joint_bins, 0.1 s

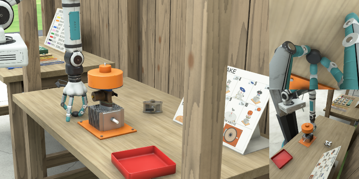R joints -23 52 127 9 1 28, 381 139 760, 0 0 -100, 97 -24 0, 32, tips 0 -26 146, 95 -31 143, 13 19 147, -14 18 146, -96 -31 142. Torso joints 762. Base. Camera 31 -1671 1395, 32 91 -28, 94 -33 0

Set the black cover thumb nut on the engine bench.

128 126 129 124 129 133 78 128 125 128 132 127 125 130 131 128 126 131 128 125 127 126 128 128 128 128
